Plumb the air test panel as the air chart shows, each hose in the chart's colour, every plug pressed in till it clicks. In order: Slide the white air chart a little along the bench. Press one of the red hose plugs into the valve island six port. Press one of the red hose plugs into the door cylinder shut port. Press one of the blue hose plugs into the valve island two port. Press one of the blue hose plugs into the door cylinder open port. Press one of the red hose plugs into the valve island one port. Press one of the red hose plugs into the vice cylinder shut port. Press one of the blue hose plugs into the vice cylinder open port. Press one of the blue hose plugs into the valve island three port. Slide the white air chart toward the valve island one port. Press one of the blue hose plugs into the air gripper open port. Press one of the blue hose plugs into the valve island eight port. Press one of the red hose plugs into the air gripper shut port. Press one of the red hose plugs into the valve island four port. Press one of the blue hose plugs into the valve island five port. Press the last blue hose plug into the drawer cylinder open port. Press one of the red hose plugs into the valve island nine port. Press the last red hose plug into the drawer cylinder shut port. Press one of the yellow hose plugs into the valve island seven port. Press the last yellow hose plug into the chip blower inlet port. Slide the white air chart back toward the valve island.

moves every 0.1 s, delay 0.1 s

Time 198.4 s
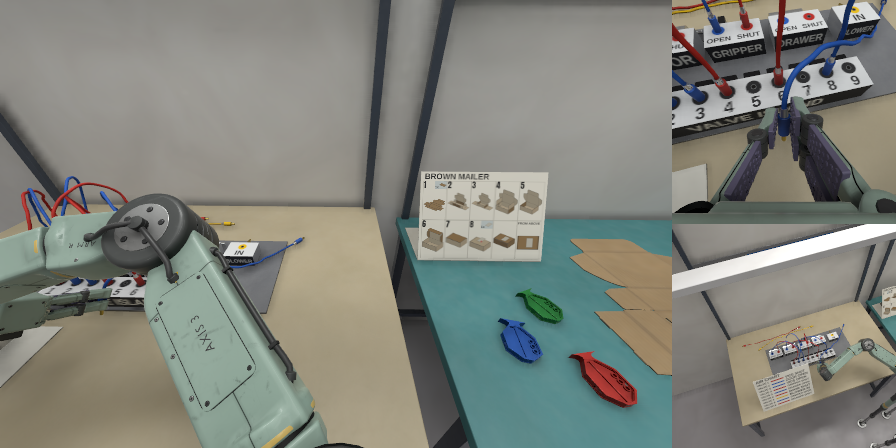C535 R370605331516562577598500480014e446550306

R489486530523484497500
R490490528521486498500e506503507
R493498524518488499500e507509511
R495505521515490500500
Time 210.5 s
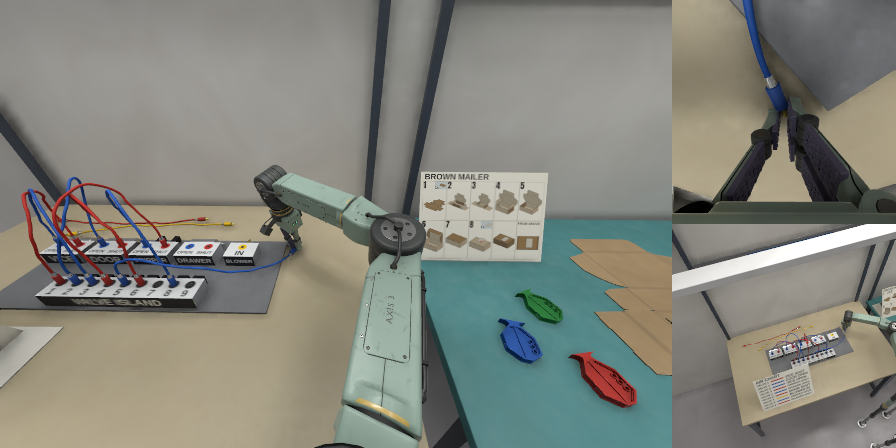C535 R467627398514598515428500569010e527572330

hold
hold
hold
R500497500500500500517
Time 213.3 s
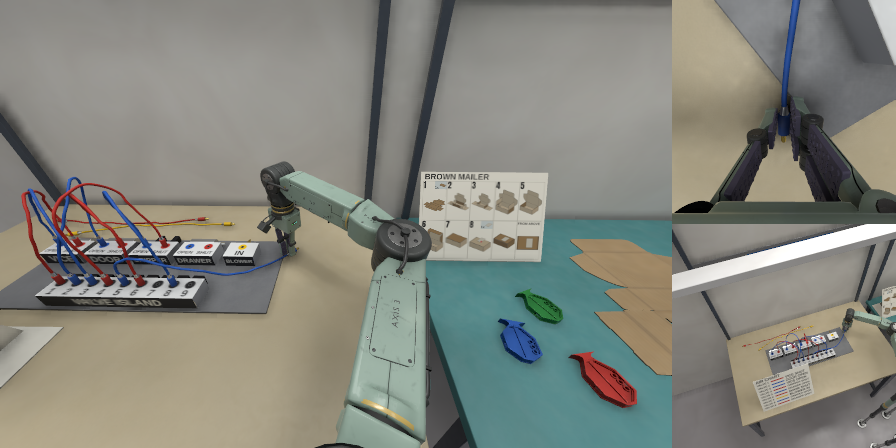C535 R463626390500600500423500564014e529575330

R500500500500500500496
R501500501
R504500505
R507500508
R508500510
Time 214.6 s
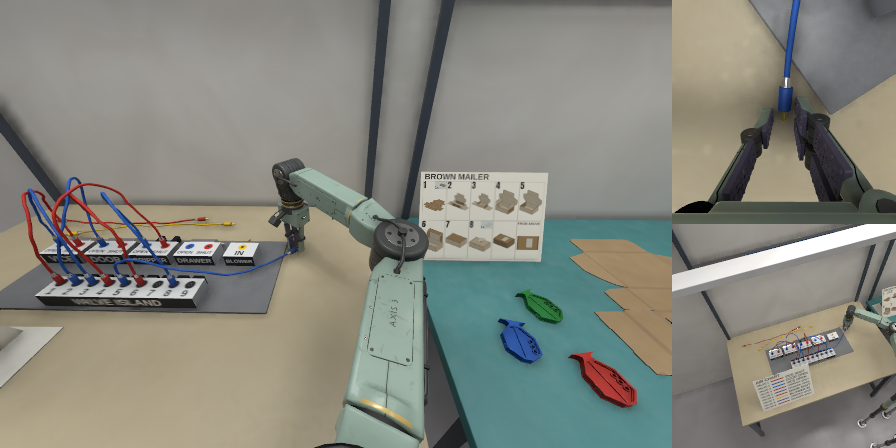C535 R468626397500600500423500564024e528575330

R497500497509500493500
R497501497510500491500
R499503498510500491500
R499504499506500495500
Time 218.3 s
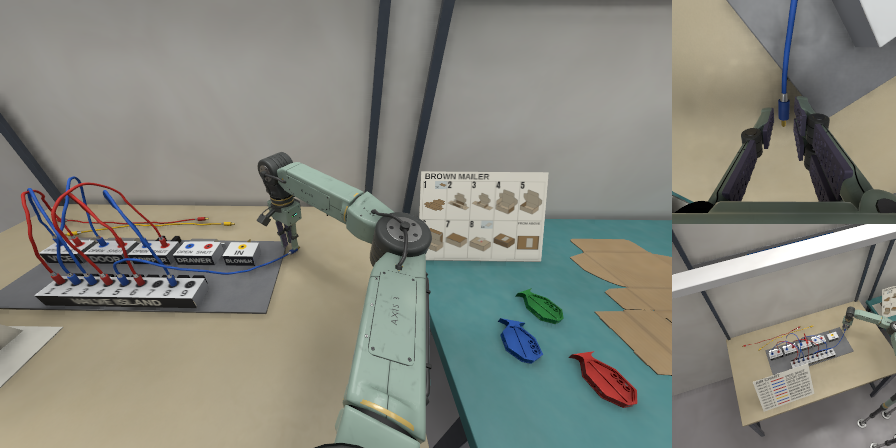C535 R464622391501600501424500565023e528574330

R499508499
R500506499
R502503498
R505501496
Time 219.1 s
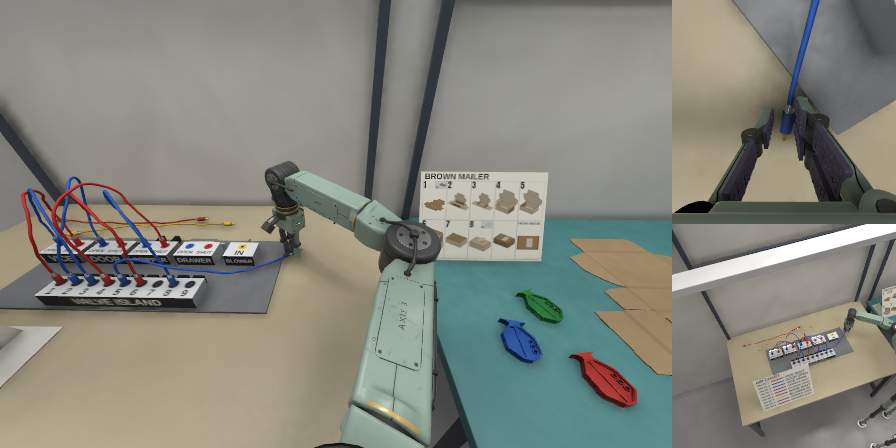C535 R467625388501600501424500565023e534574327

R497502499510500491500
R496506500510500491500
R498506500506500494500
R499504500
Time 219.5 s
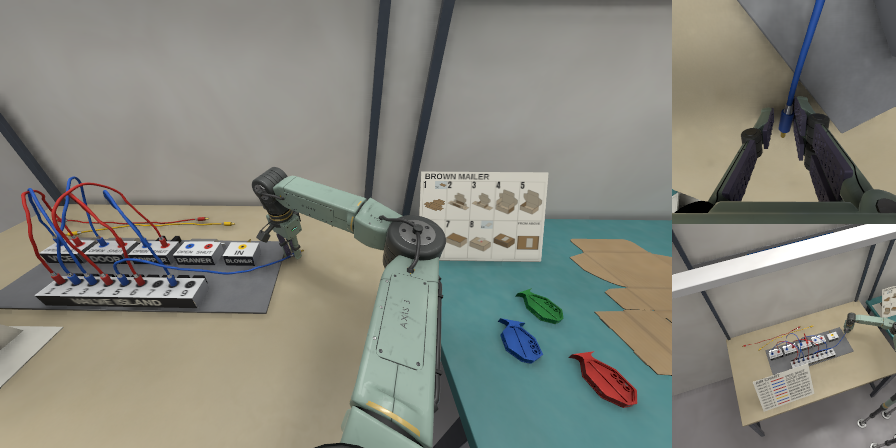C535 R466627387513598515424500565023e533571327

hold
hold
R500502501500500500477
hold
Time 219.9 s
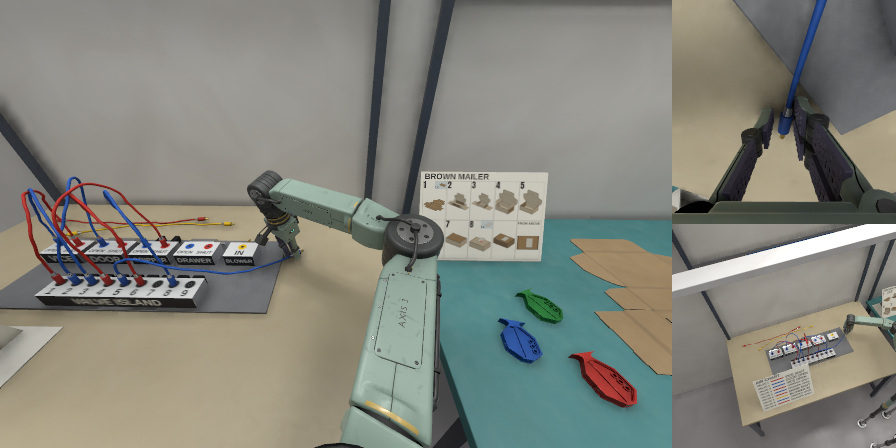C535 R466627388513598516424500565021e533571328

R501502500
hold
hold
hold
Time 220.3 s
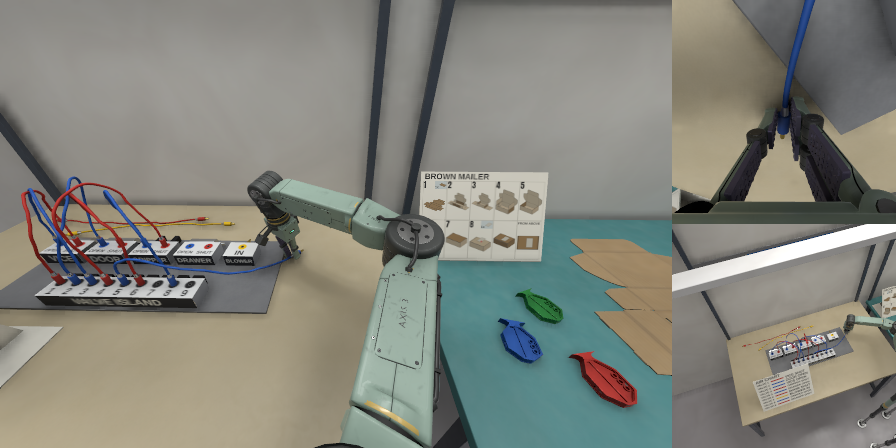C535 R466627388513598516424500565014e533571328

hold
hold
hold
hold
R497485500498502502500
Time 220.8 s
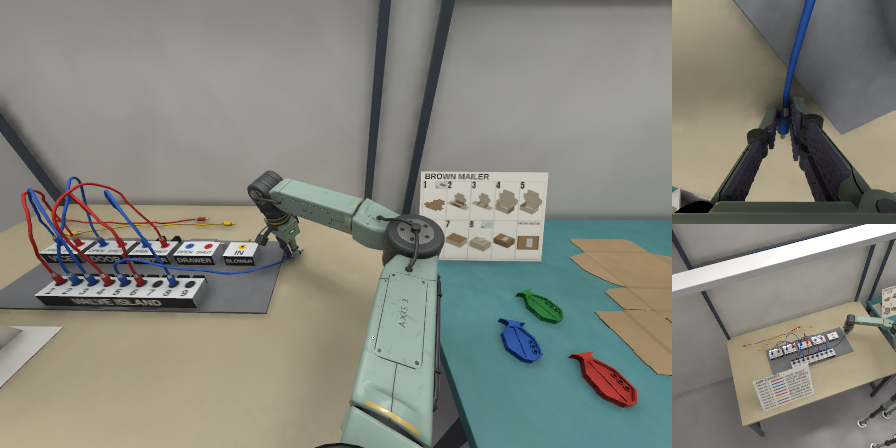C535 R466627387514598516424500565014e533571328

R493468500495504504500
R486455501491507508500
R479453502488510512500
R473453502486514516500
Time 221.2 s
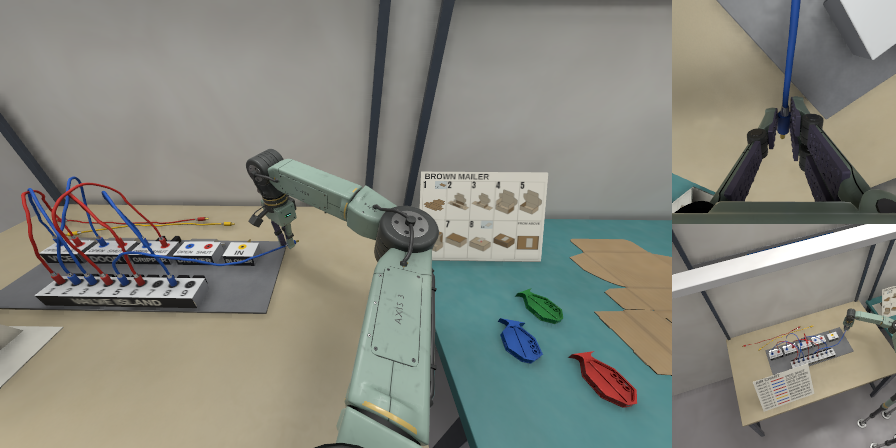C535 R461610388503600503431500572014e527566329

R472456502485516519500
R471461502486516520500
R470464502487517521500
R469465502489518521500
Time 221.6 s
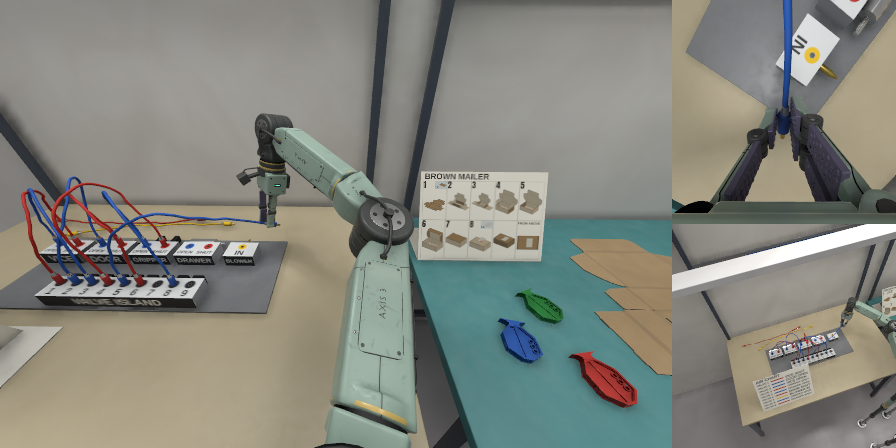C535 R448593388473595485451500587014e517565331

R468466502491519520500
R464466501493521520500
R461467500495523519500
R457468500497525518500
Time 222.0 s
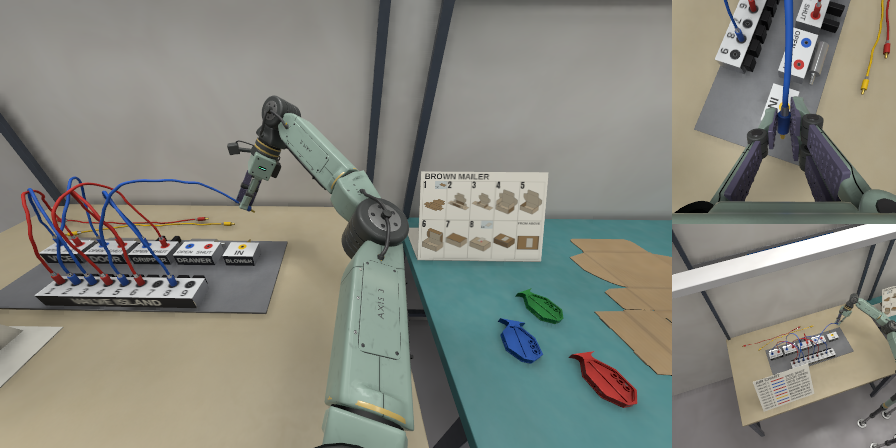C535 R433578389444582488479500598014e518565331

R453470500499526516500
R451475501500527513500
R449479501501527512500
R451489501503526511500
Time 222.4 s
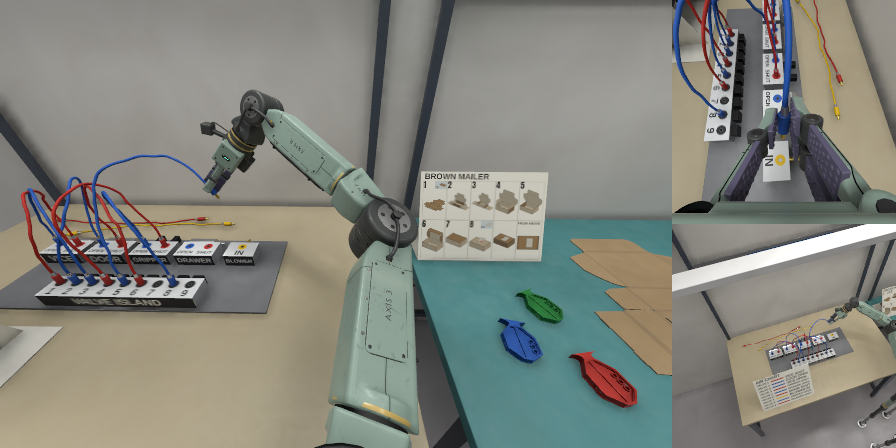C535 R413567389429569512518500598014e519563330

R457499500504524511500e502495498
R464511499505521513500e507501499
R470522497507517514500e511505499
R476537496509510515500
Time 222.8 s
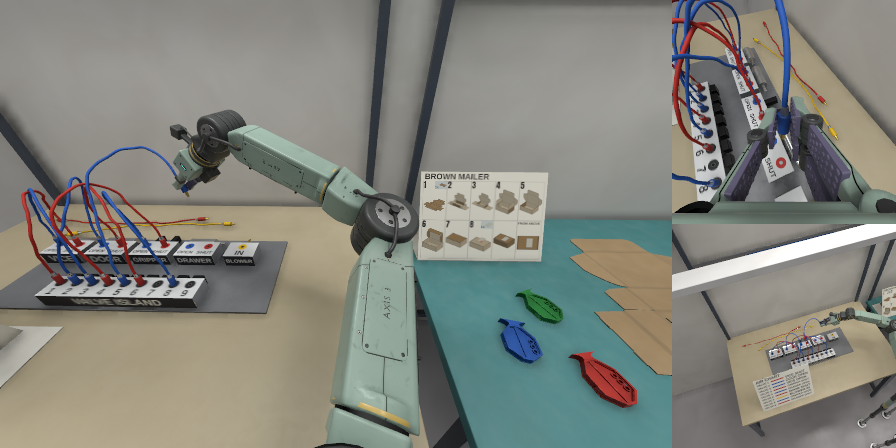C535 R397571389426555539547500588014e521563329

R482548494509503516500
R487553494508497516500
R491553494507494513500
R494547495505494510500
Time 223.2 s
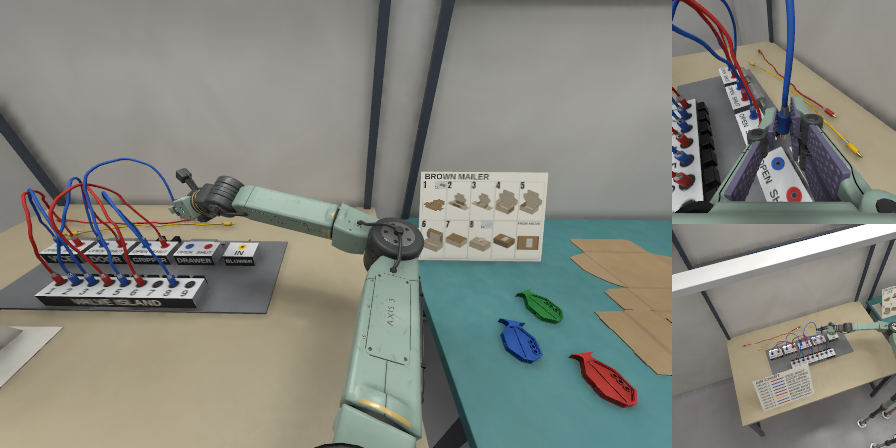C535 R390591387416533544546500589014e527581331

R496541496504495507500
R499531498
R500524499501499501500
R500513499
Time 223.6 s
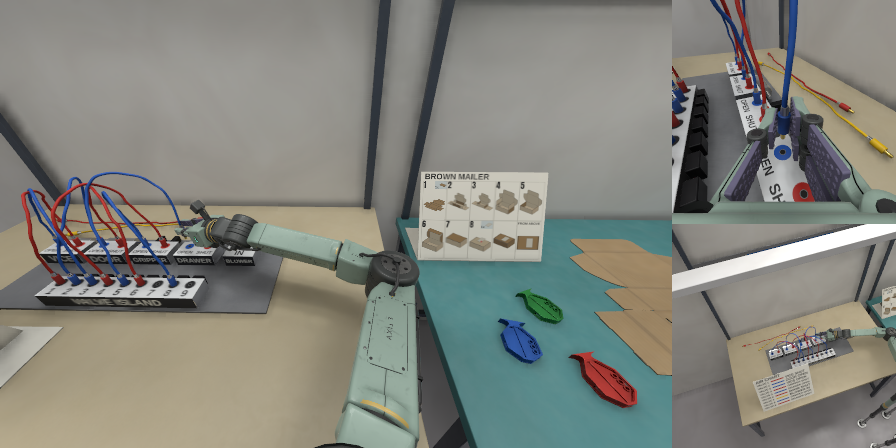C535 R390606386412525541542500591014e528597330

hold
R500500500
hold
hold
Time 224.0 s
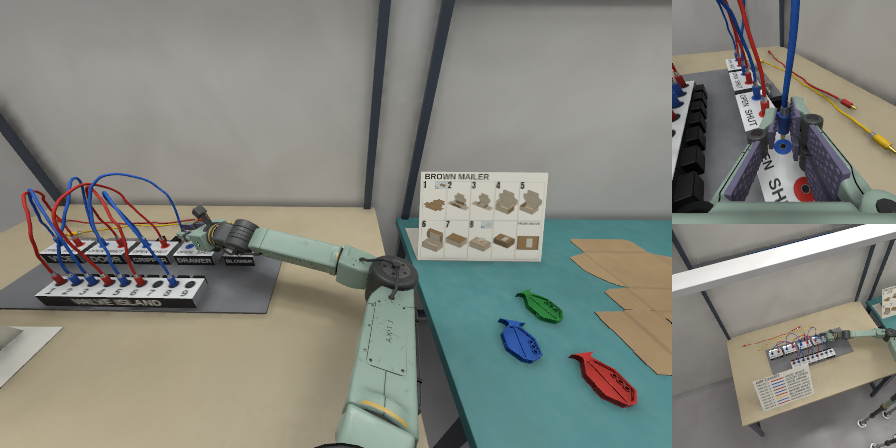C535 R390607386412525541542500591014e528598330

hold
R499502499502499499500
R499504499504498499500
R500506499e500501500
R501507500e500501500
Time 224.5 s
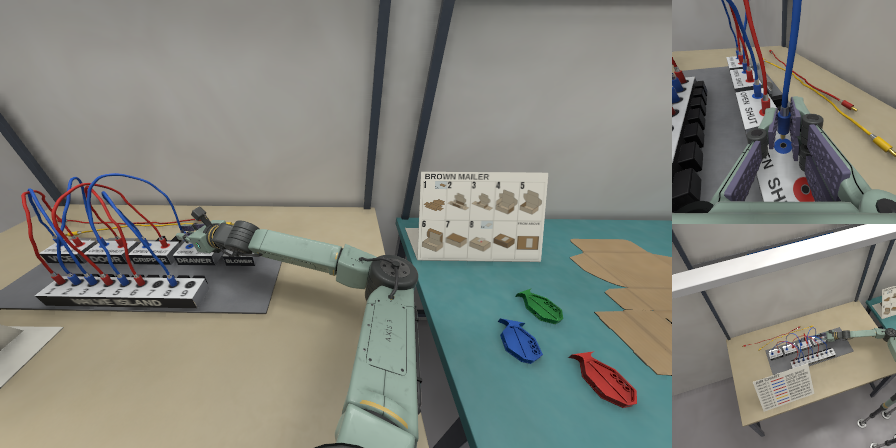C535 R389608386412525540541496591014e528598330

R500506500
R500505500
R500506500
R500506500
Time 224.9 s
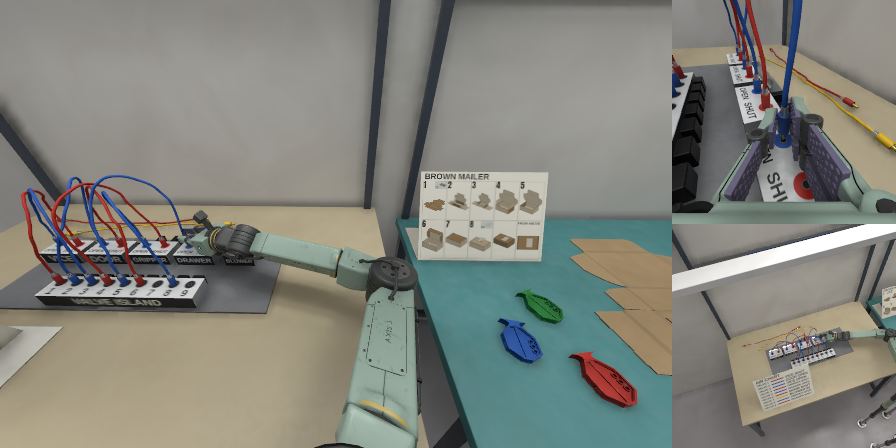C535 R389610386412525540541496591014e528599329

R500506500
R499506500
R499505500
hold
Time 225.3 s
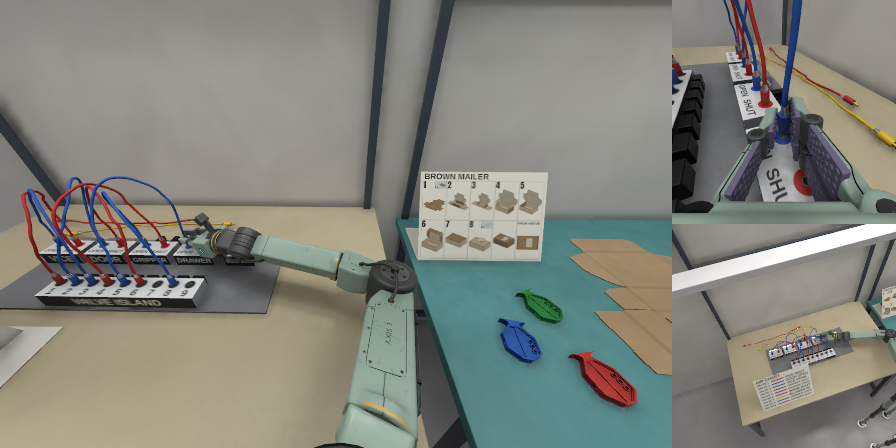C535 R389612386412524540541496591014e528601329

hold
R499506500499500499500
R499510500499500498500
R498515500499500497500
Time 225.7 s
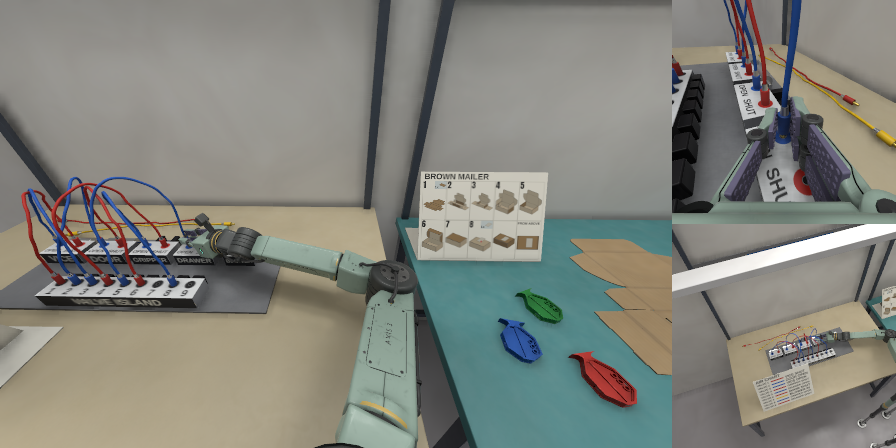C535 R389612386412524540541496591014e528601329

R498518500498500497500
R498523500
R498526501
R498522501
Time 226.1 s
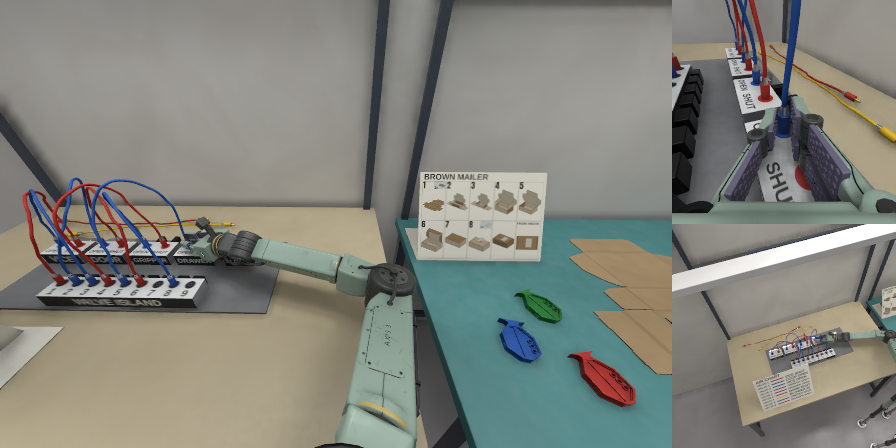C535 R389614386412523541541495591014e527604329

hold
hold
hold
hold
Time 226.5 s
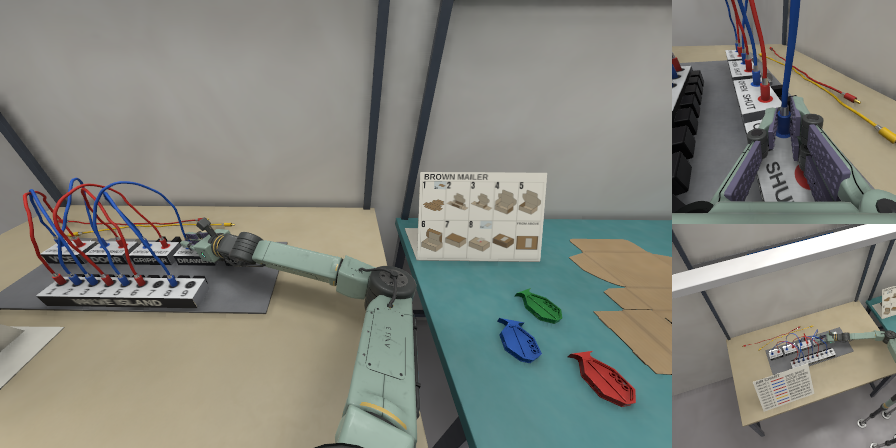C535 R389614386411523541541495591014e527604329

hold
R498512501497501496500
R499502500498501498510e500491502
R499500500499500499509e500490502
Re500494501
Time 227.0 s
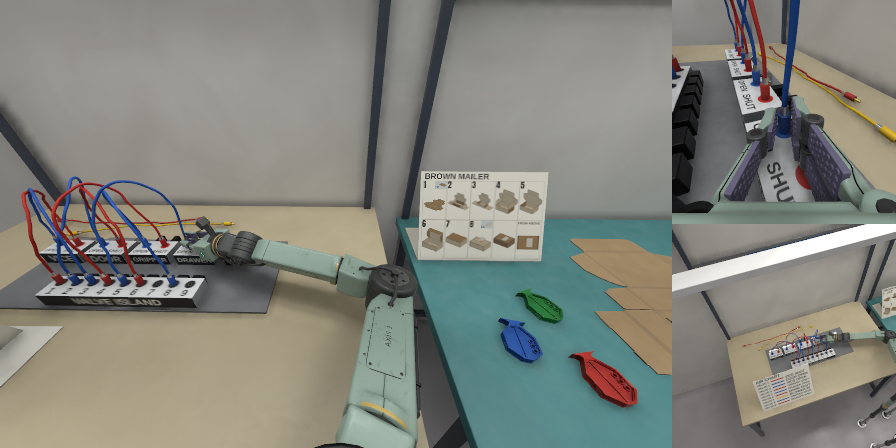C535 R390614385412524541541496591021e528602329

hold
R501499499499500499500
R513495495499500498500
R526489490498501496500
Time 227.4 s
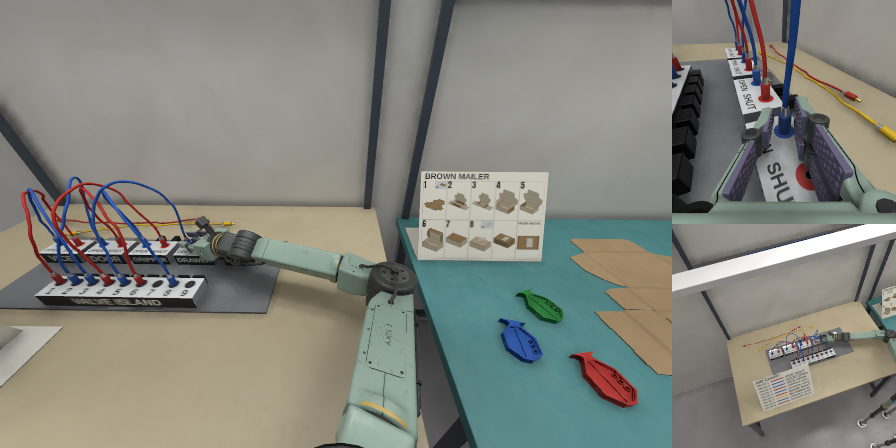C535 R392613385412526540541496591023e530600328

R533484490495503491500
R532482492491503485500
R524484497488504480500
R517487502487504478517
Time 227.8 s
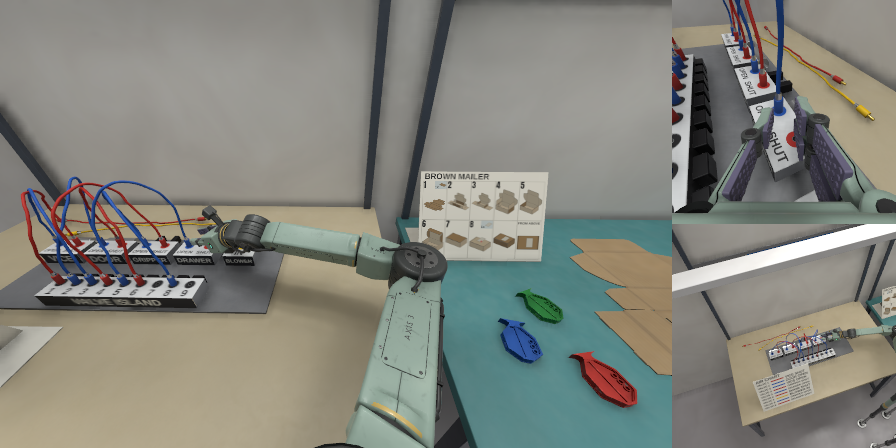C535 R404606382421546541545498589023e538578326

R514489507487502477500
R517489510486499476500
R524490511488494477500
R531492513489489478500
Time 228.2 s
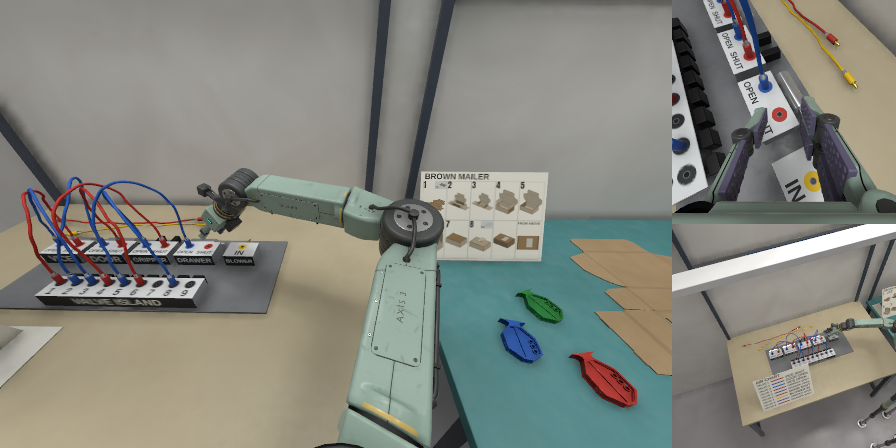C535 R412602385442576528543499590040e528562327

R535496514491487479500
R533500513493486480500
R529503511495488482500
R524504509496490485500
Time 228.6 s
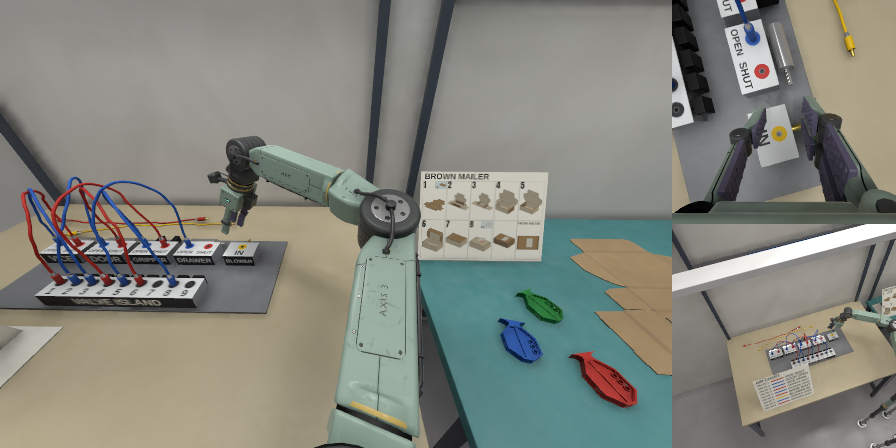C535 R426601391462592509525500597040e519559329

R514503505498495490500
R505501502
hold
R501501501
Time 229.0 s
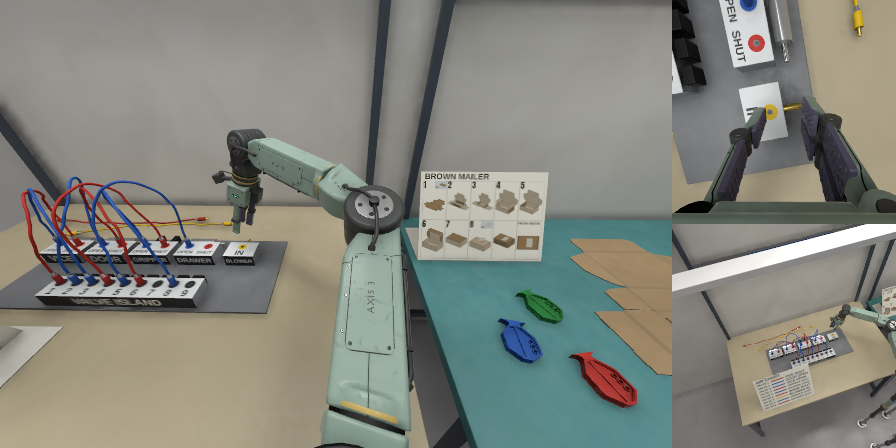C535 R429602392470595506520500598040e515558329

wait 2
B501501500
B502504500
B503509500
B505514500
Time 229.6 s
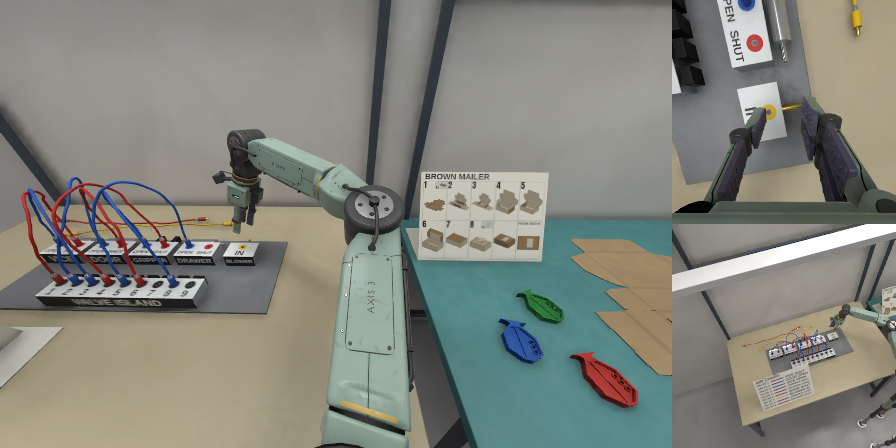C535 R430602392470595506520500598040e514558329

B507519500
B509523500
B511527500
B512530500
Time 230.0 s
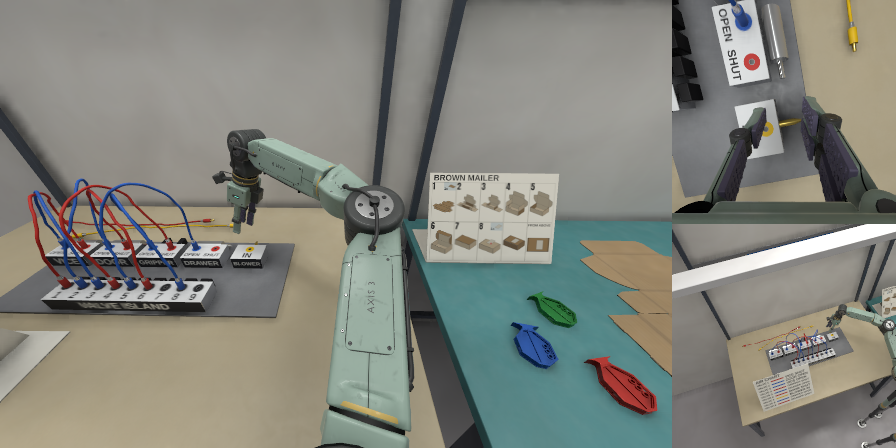C535 R430602392470595506520500598040e513558330

B514534500
B515537500
B516539500
B516540500
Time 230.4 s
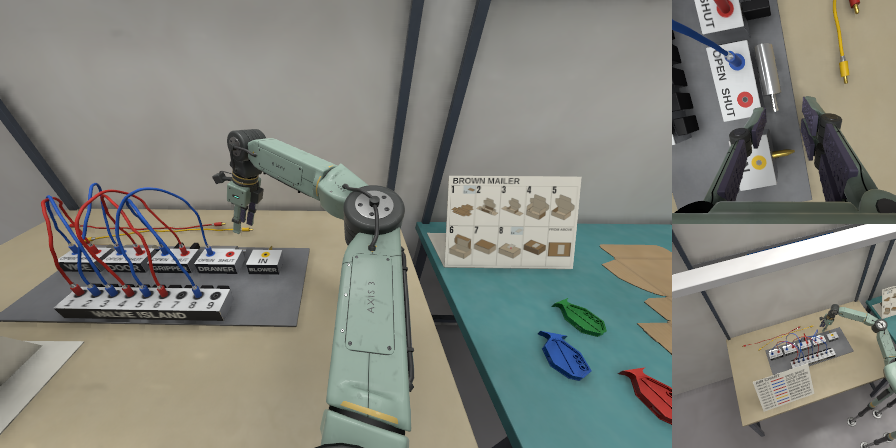C535 R430602392470595506520500598040e513558330

B516542500
B517544500
B518545501
B518544501
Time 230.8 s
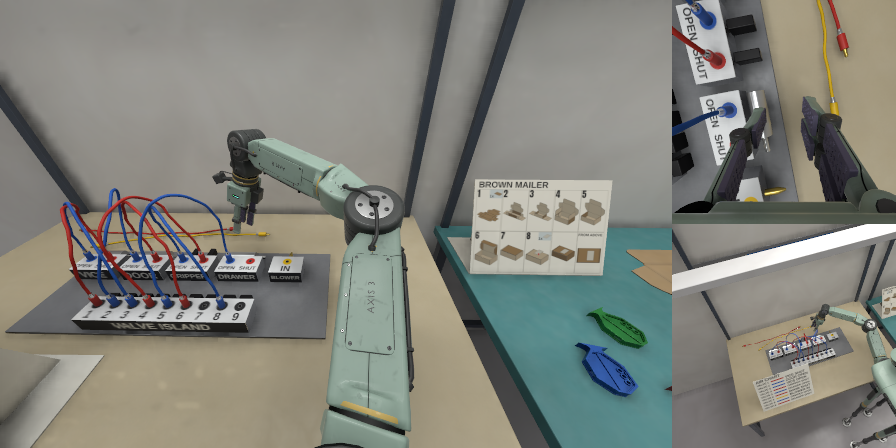C535 R430602392470595506520500598040e513558330

B517543500
B516541500
B516541500
B516539500
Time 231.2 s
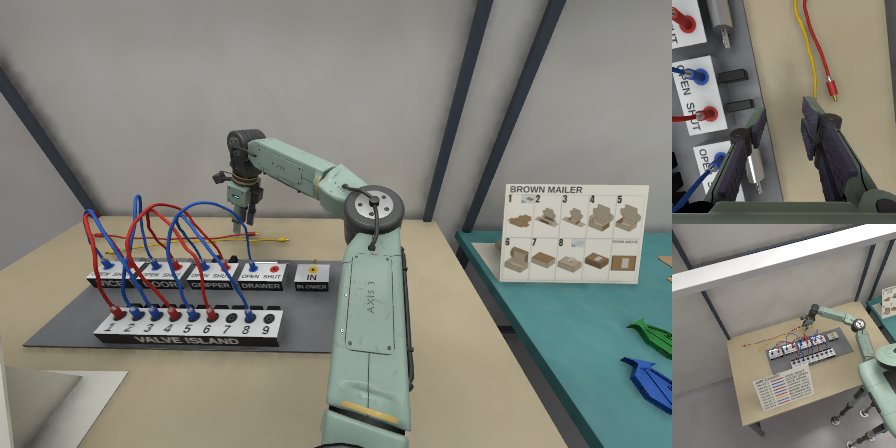C535 R430602392470595506520500598040e513558330

B515537500
B513533500
B512530500
B511526500
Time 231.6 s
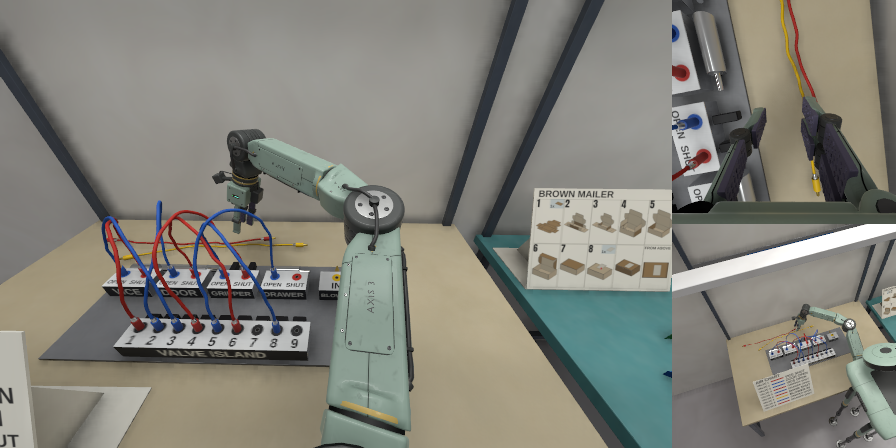C535 R430602392470595506520500598040e514558330

B509522500
B507517500
B505513500
B503509500
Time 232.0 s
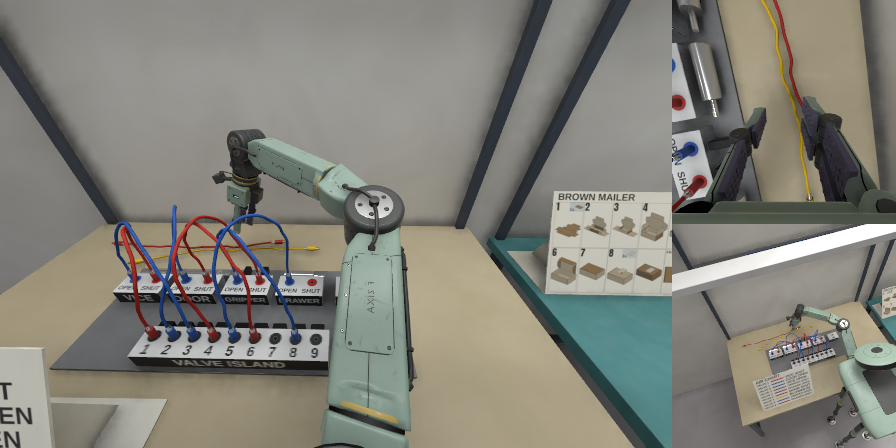C535 R430602392470595506520500598040e514558329

hold
hold
hold
hold
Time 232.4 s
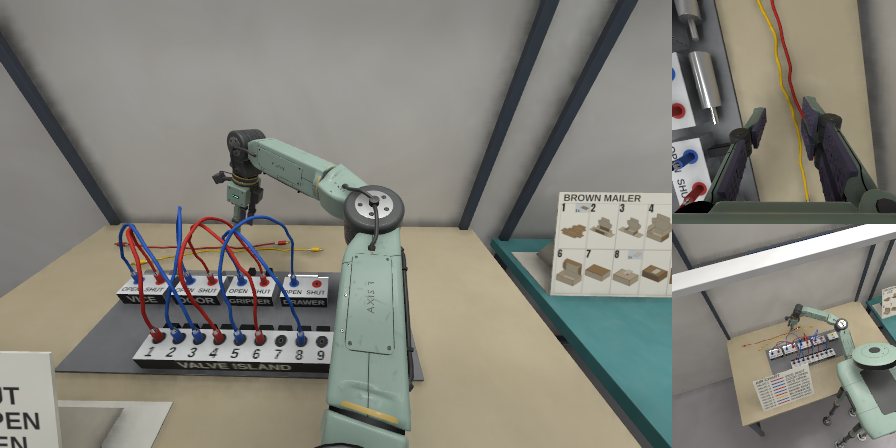C535 R430602392470595506520500598040e515558329

hold
hold
hold
R510502504499496493500
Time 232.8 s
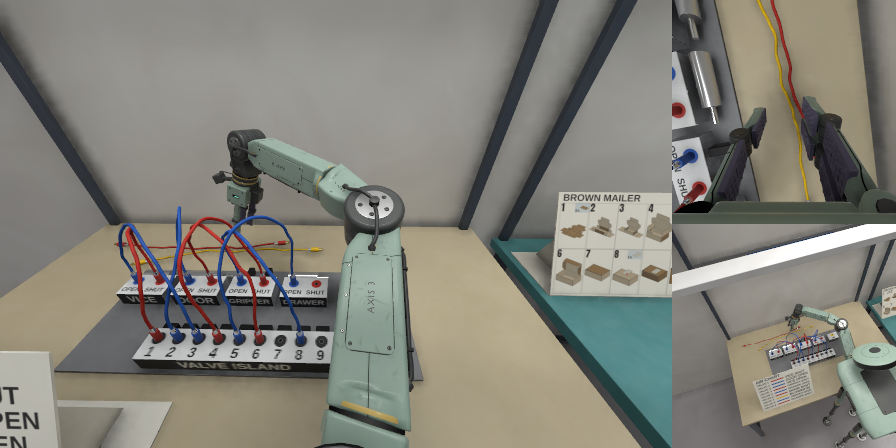C535 R430602392470595506520500598040e515558329

R520504507498491486500
R525506509498488481500
R526507510498486479500
R525508510499486479500
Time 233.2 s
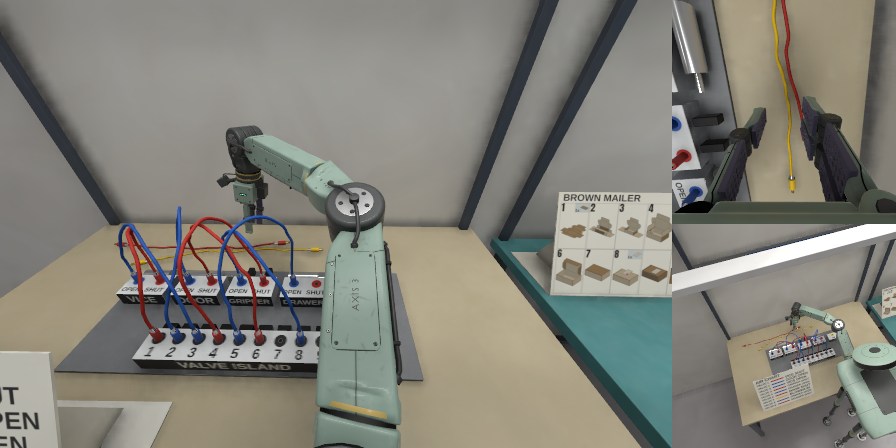C535 R439604396493600501504500600040e504557330

R522511510500488480500
R519517512501490483500
R514521513501492487500
R509521512501495492500
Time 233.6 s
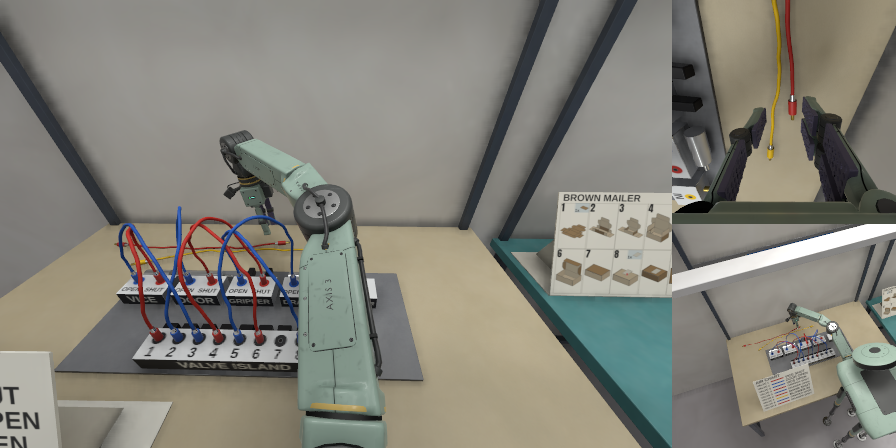C535 R447611400517599502489500599040e495560331

R504518510501497496500
R501511506
hold
R500500500
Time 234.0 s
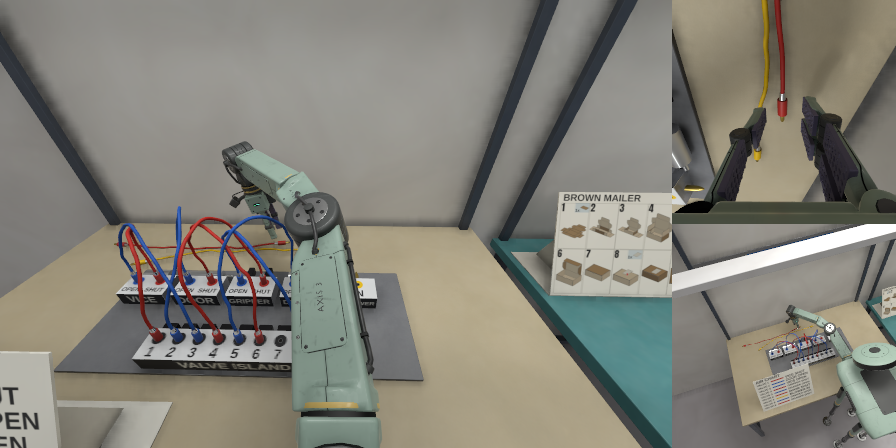C535 R448616403520598503486500599040e492563331

hold
hold
hold
R501505499500501500483
R502511499
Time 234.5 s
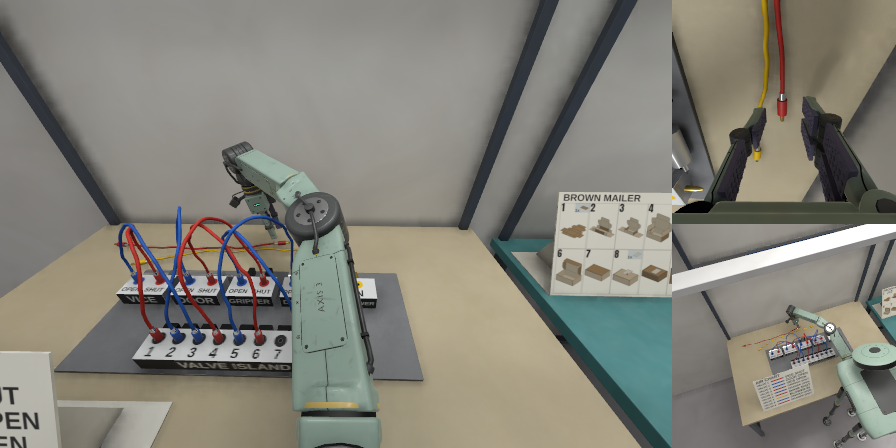C535 R448616403520598503487500599039e493563331

R503518499
R503520499
R502518499
R501514500
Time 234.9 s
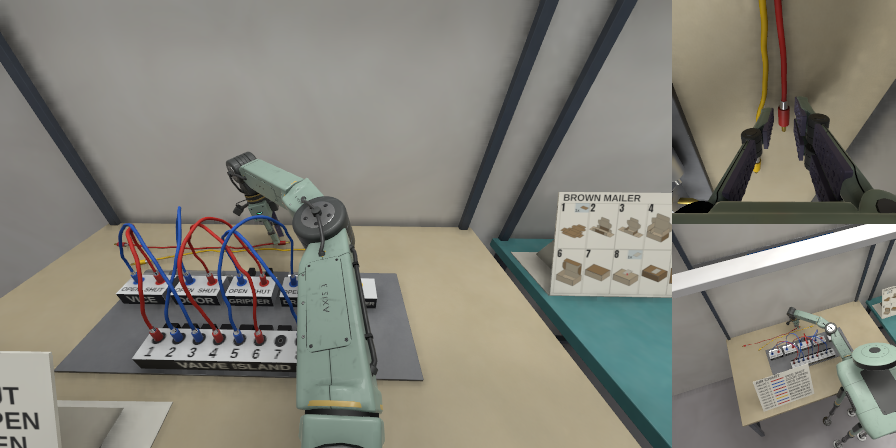C535 R450624403520598503487500599023e496566332

R500510500
R500507500
hold
R500503501500500500477
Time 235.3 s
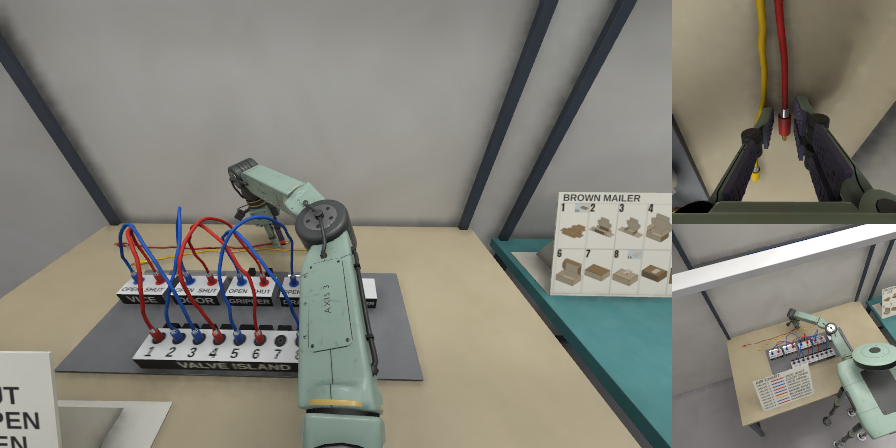C535 R450627403520598503487500599023e496567333

hold
R500502500
hold
hold
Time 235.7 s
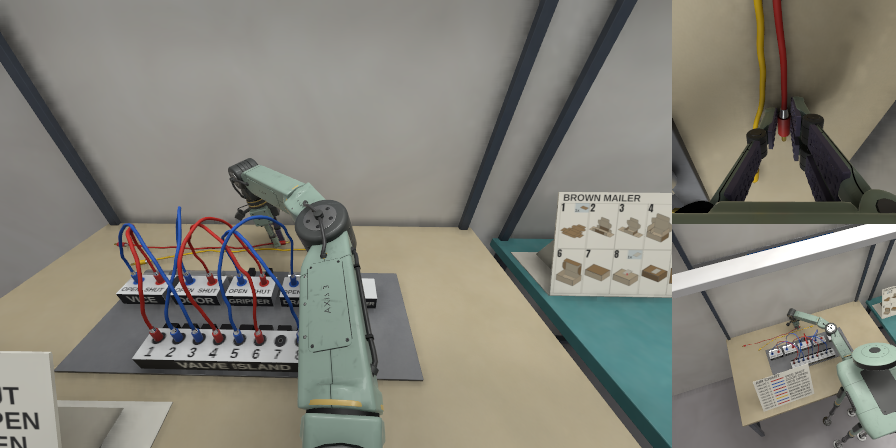C535 R450627403520598503487500599014e496567333

hold
hold
hold
hold
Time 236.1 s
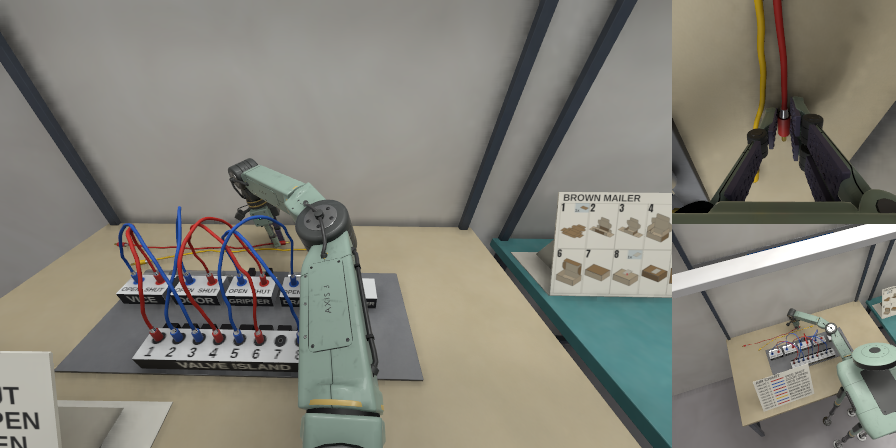C535 R450627403520598503487500599014e496567333

hold
R508489495500498499500
R518478491500495498500
R535475493500490498500
R548483497500486498500
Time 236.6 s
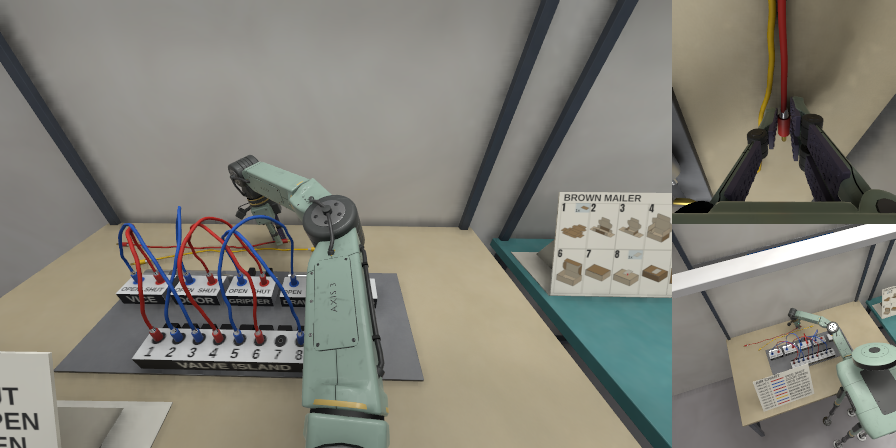C535 R455621401522597505482499598014e505561331

R557490502500484497500
R559495504500484497500
R561498505500483497500
R561501505500483497500
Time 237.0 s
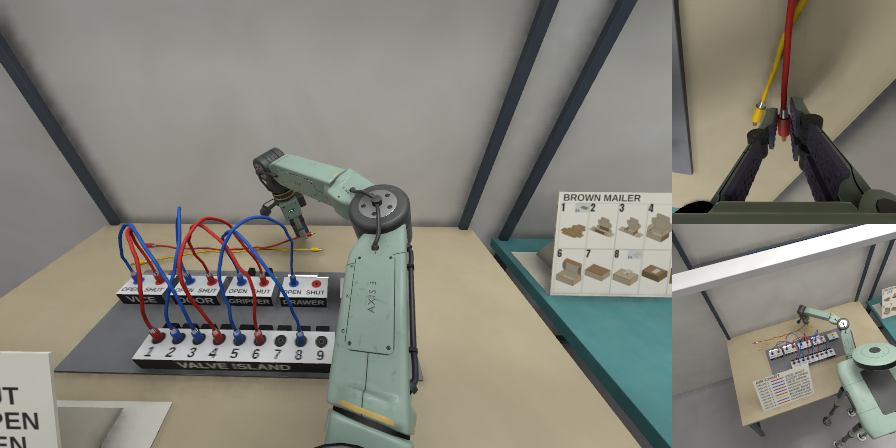C535 R479617401524596511459500591014e527557326

R561502505501483498500
R560503504501483499500
R562503503501482499500
R563503501500482499500
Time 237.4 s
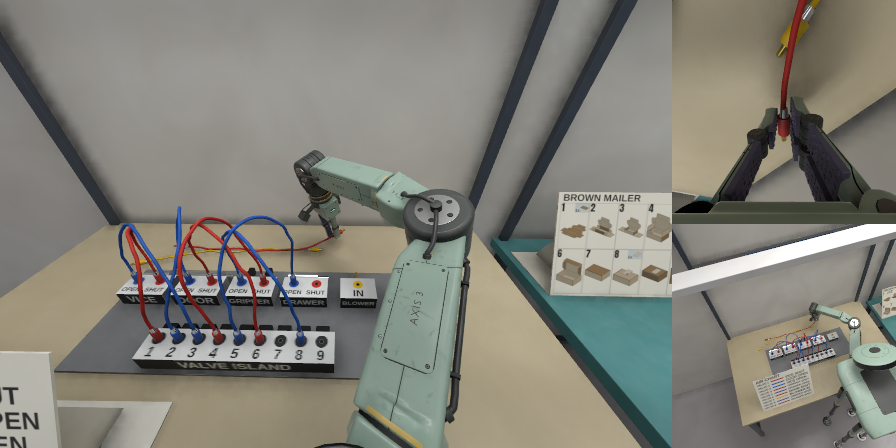C535 R505618403523596518437500578014e546556317

R559502499500483500500
R557502497500483500500
R557502493499483500500
R558502489498483501500
